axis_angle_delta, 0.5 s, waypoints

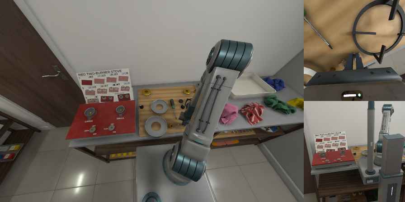R 336 -140 29, 0 1 -100, -45 -89 -1, 8. Base. Camera -1 143 759, 63 -6 -78, -9 -100 0

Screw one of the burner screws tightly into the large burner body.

position: 0.9 2.1 3.5; rotation: 0.02 0.02 1.00 1.7; gripper: 0.0
base: 0.0 0.0 0.0
